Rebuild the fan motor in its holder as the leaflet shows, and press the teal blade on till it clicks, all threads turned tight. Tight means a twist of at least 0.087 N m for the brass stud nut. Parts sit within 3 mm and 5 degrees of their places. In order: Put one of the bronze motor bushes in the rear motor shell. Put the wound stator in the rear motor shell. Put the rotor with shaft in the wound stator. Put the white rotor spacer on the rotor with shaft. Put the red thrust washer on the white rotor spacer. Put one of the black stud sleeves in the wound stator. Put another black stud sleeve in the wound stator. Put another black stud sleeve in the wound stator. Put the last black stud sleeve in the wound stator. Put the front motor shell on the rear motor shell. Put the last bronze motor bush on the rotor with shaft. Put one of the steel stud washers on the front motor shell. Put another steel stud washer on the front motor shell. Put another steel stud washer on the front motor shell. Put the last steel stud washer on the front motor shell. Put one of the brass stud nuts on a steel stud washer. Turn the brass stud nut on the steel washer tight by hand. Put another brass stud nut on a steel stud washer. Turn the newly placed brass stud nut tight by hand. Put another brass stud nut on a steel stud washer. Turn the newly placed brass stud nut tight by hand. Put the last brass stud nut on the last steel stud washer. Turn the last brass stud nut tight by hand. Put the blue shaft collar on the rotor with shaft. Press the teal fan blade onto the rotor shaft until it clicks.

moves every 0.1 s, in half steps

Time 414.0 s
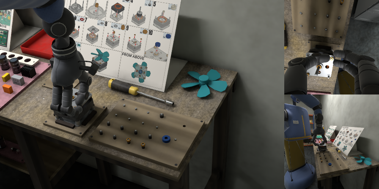C539 R444678465500600500461500408007t500484659i515514660m485515660e430544370

R499498506500428500500t500505500i500496501m500495500
Rt500501500i500496500m500500501
R499498502501504498500t500500499i500501500m500499499e498500495
R498498499501548498500t500503498i500499499m500497498e501510489
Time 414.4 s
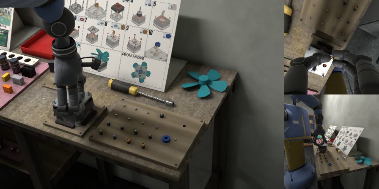C539 R444678466500600500483500401002t500487659i515510660m485513661e430542371

R497498496500580500500t500505497i500497498m500495497
R496498495500594500500t500507496i500495497m500493496e507524483
R493498496498596499500
R492498498498594499500t500507496i500497499m500492496
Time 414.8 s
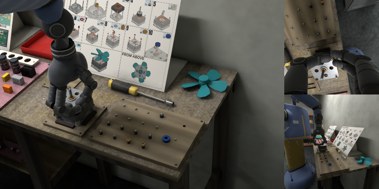C539 R444678465500600500430500428000t500488659i515506657m485513661e431546368

R492496498500594500500e504522489
R491498500500596500500e504520489
R490498501498596499500t500507496i500499500m500491496e506522489
R492498502498596499500e507522490
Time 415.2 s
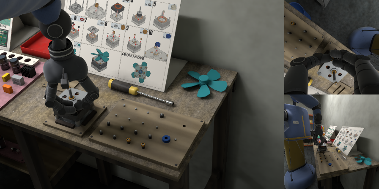C539 R442678464500600500400500500000t500488659i515504657m485513661e431550365

R491498504500594500500
R493498505500586500500
R494498506498572499500e505514498
R497498505498544499500
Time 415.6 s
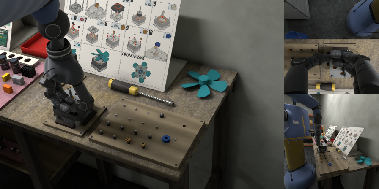C539 R441678464500600500417500556000t500489659i515504657m485513661e433554364

R497498505
hold
hold
R501498503500492500500t500504498m500495498
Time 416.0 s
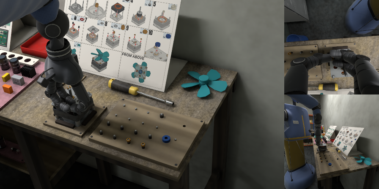C539 R441678464500600500418500558000t500489659i515504657m485513661e433554364

R501498503500480500500t500499500m500499500
R504498502500450500500t500498500i500502500m500501500
R504498500500420500500t500497500i500503500m500503500e495488502
R504496500500406500500t500496500i500505500m500505500
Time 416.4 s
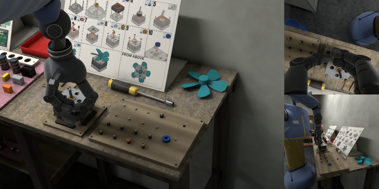C539 R442678464500600500402500518002t500486659i515506657m485515661e432552365

R504496502500404500500t500496500i500506501m500503500e495484504
R504498502500404500500i500507502m500500499
R504498505502404501500t500499500e495484509
R504498505502404501500i500504502m500498499
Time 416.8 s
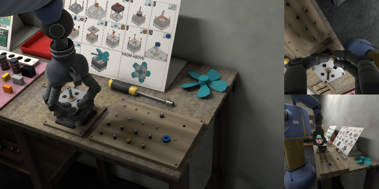C539 R444678465500600500414500448009t500483659i515513659m485516661e431548366

R503496504500406500500
R502498505500406500500e496484511
R501496507500406500500t500505500i500496501m500495500
R500496509500414500500t500506500m500495500
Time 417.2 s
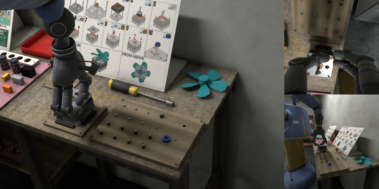C539 R444678466500600500468500405005t500486659i515513660m485513660e430544369

R499498506500428500500i500495500m500495500e497488510
Rt500500499i500498499m500499499
R498498499500504500500t500502498i500498499m500497498
R497498496500548500500t500505496i500497498m500495497
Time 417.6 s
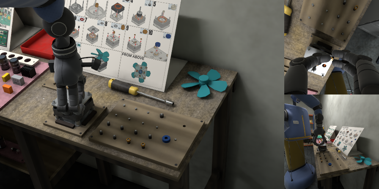C539 R444678466500600500488500401002t500486659i515510660m485512660e430542371

R497498496501580498500t500507495i500496497m500494497e505520482
R496498495501594498500
R495496497498596499500t500508496i500497499m500493497
R495498497497594501500e507522488
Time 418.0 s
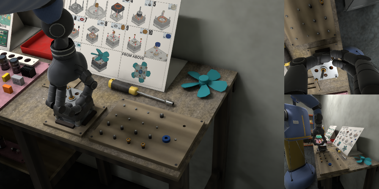C539 R444678465500600500424500435000t500488659i515505657m485513661e431547367

R494498499500594500500m500492496
R491498500500596500500i500499500e504520489
R491498500498596499500e505518491
R492498502498594499500t500507496i500499500m500490495e507520492
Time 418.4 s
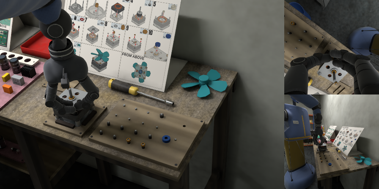C539 R442678464500600500400500500000t500488659i515505657m485513661e431550365

R491498504498594499500
R493498505500586500500
R494498506500572500500t500505497m500492497e504516493
Rt500502499m500497499
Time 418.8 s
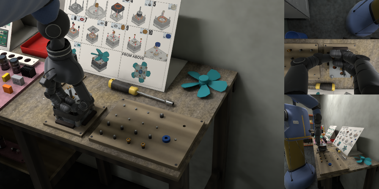C539 R441678464500600500416500555000t500489659i515504658m485513662e433554364

R500498504498498499500t500499500i500501500m500501500
R504498502500454500500t500498500i500503500m500502500
R504498500500420500500t500496500i500504500m500504500e496490498
R503498499500406500500t500495500i500508501m500503500
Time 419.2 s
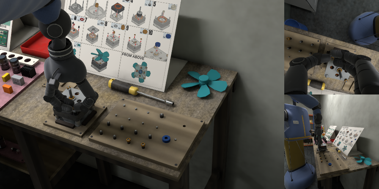C539 R442678464500600500402500518003t500486659i515507658m485516662e432552364

R504498502500404500500i500507502m500501499e495484504
R505498503502404501500i500506502m500499499
R504496505502404501500m500499499e494482506
R503498504500404500500t500500499i500502501
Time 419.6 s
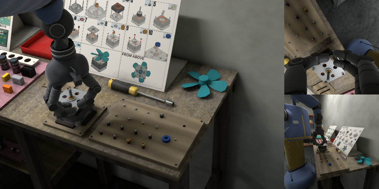C539 R444678465500600500414500448009t500483659i515514659m485516661e431548366

R502498505500406500500
R501498507500406500500e496486507
R501496507500406500500t500505500i500496500m500495499
R501496507500414500500i500495500m500494499e494482511
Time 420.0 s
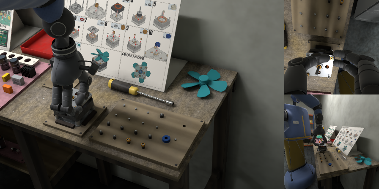C539 R444678466500600499468499405005t500485658i515513660m485514660e430544370

R499498506502428501500t500505500i500495500
Rt500499500i500495500m500499500
R500498500500504500500t500501499i500500499m500498499
R499498497501548498500t500504497i500499498m500496498e503510490
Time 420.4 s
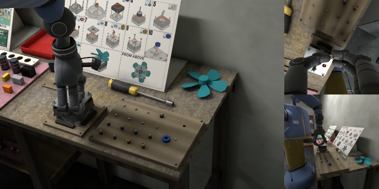C539 R444678466500600500483500401002t500486659i515509659m485512660e430543370

R496498498499580497500t500507496i500497497m500495497
R495498497498594499500m500494496
R494498499500596500500t500505498i500496499m500493497e506526485
R494498499500596500500m500493497
